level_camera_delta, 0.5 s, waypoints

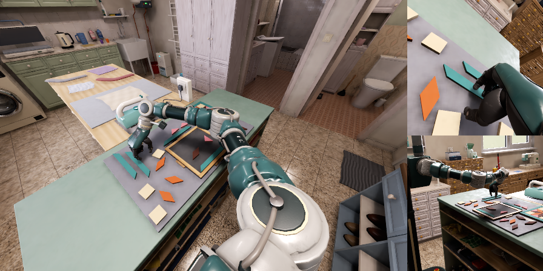R -279 514 400, 2 100 -1, -65 1 -76, 24, tips 15 20 124, 15 74 125, 6 44 74, -10 40 65, -21 39 60. Base. Head -48 44. Camera 574, 0 70 72, 100 0 0

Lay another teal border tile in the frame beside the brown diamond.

R459519483501501501499t500500500i500499500m500500500r500500499l500500500 B500500500
